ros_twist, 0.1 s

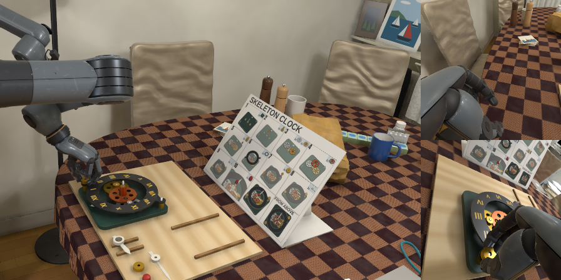R 399 -98 65, 2 -1 -100, 77 -64 2, 14, tips 15 31 123, 25 61 124, 6 62 124, -13 40 60. L 496 168 175, 18 -51 -84, -87 -48 11, 13, tips 16 -26 123, 25 -67 125, 6 -43 74, -13 -40 67. Base. Camera -12 -1092 736, 59 68 -44, 79 -61 11

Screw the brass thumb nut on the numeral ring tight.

right_twist: {linear: {x: 0.000, y: 0.000, z: 0.000}, angular: {x: 0.01, y: -0.06, z: -2.06}}
right_gripper: {position: 0.000}
right_thumb: {thumb_x: 0.014, thumb_y: 0.011, thumb_z: -0.001}
right_index: {index_x: 0.000, index_y: 0.000, index_z: 0.000}
right_middle: {middle_x: 0.000, middle_y: 0.000, middle_z: 0.000}
right_ring: {ring_x: 0.000, ring_y: 0.010, ring_z: -0.019}
left_twist: {linear: {x: 0.000, y: 0.000, z: 0.000}, angular: {x: 0.00, y: 0.00, z: 0.00}}
left_gripper: {position: 0.014}
left_thumb: {thumb_x: 0.000, thumb_y: 0.000, thumb_z: 0.000}
left_index: {index_x: 0.000, index_y: 0.000, index_z: 0.000}
left_middle: {middle_x: 0.000, middle_y: 0.000, middle_z: 0.000}
left_ring: {ring_x: 0.000, ring_y: 0.000, ring_z: 0.000}
cmd_vel: {linear: {x: 0.000, y: 0.000}, angular: {z: 0.00}}
